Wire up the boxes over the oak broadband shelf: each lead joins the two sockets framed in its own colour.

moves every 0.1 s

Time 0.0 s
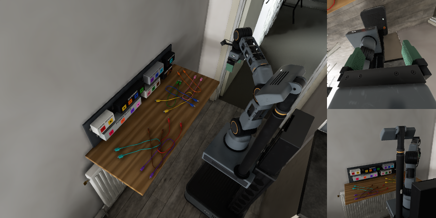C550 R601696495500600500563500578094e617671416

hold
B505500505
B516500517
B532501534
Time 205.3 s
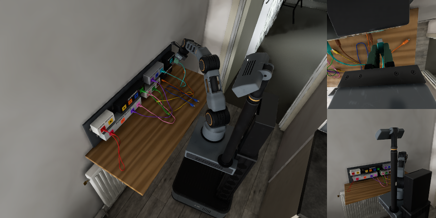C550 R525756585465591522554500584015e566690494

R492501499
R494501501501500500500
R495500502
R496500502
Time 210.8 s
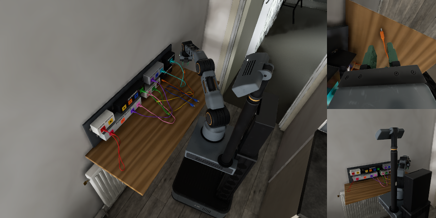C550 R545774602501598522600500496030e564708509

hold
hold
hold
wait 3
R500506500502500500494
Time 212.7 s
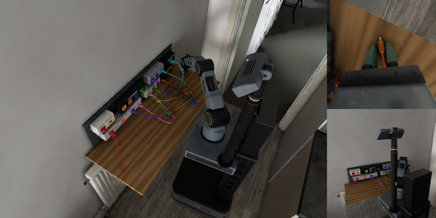C550 R545796602500591542600500500024e564709509

hold
hold
R500500500500500500477
hold
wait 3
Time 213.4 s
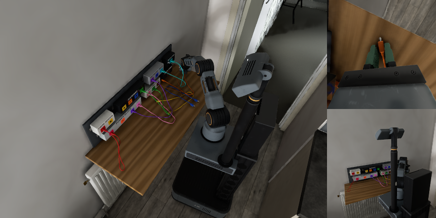C550 R545797602500591542600500500014e563709509

hold
hold
hold
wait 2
R500489500
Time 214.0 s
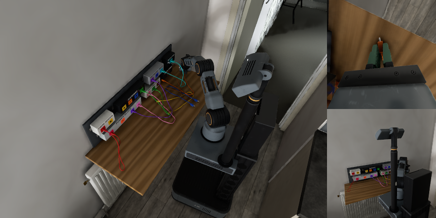C550 R545796602500591542600500500011e563709509

R500478499500499500500
R501464497500496500500
R502457494500494500500
R503450490500493500500
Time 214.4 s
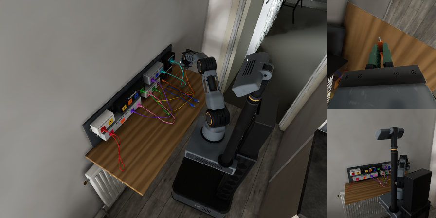C550 R546781601498590543600500506011e565702505

R504448486500492500500
R505447484500491500500
R505448483499491500500
R505449482499491500500
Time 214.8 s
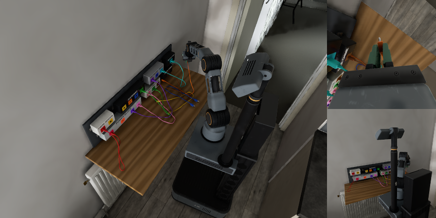C550 R548759594492591542598500519011e569690495

R505449482499491500500
R506448482500491500500
R505448482501491500500
R505448483505493502500
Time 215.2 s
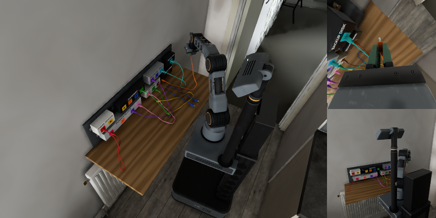C550 R550738587487590542595500531011e572682484

R505448483510496504500
R505448484513498505500
R505447484515498505500
R505447485515498505500
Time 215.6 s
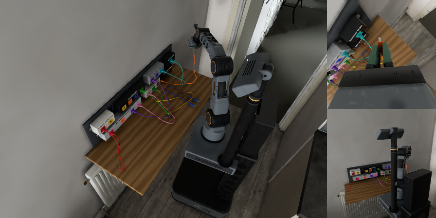C550 R552716580479579558594500534011e576675469

R505446485515498506500
R505446484516498506500
R505447484516499506500
R505446484515499506500
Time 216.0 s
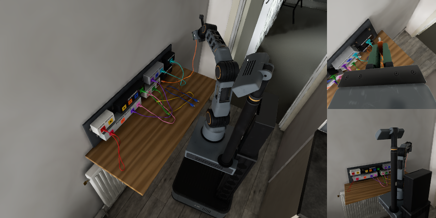C550 R554693574472562573593500536011e579671455

R505446484515499506500
R505446484516499506500
R505446484516499506500
R505445483515499507500
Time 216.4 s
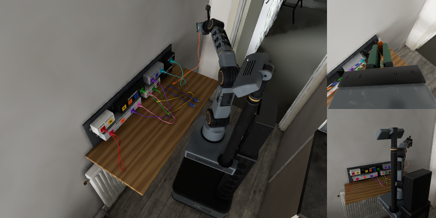C550 R556671567466542584593500538011e581670444

R505446483515499507500
R503447480515499506500
R500448477515499506500
R496453472513499505500
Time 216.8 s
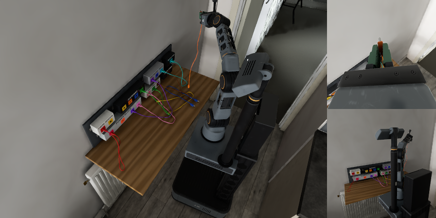C550 R557649558462520590592500539011e581671436

R493461469510498504500
R491472471506497502500
R491481477502497501500
R494491487
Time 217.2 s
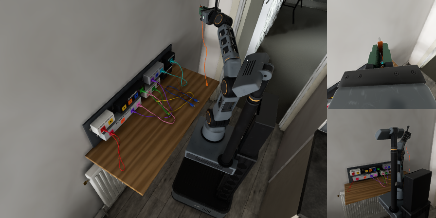C550 R554638547459513590591500542011e582672428

R498497495500499500500
R500500500500499500500
hold
hold
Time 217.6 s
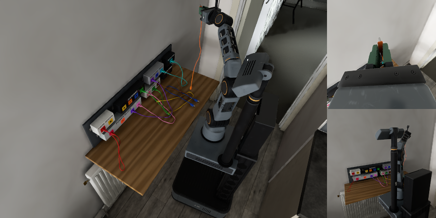C550 R554637547458513590590500543011e582672428

hold
hold
hold
hold
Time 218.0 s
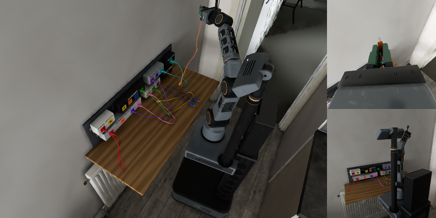C550 R554637547458513590590500543011e582672428

hold
hold
hold
hold
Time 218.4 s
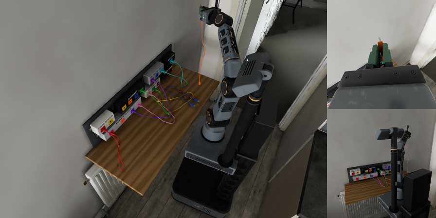C550 R554637547458513590590500543011e582672428

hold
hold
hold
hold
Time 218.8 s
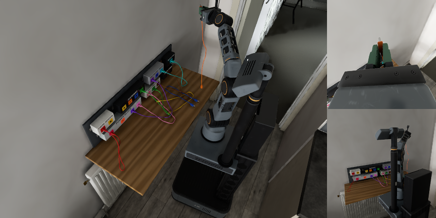C550 R554637547458513590590500543011e582672428

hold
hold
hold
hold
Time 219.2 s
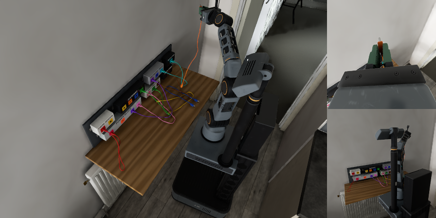C550 R554637547458513590590500543011e582672428

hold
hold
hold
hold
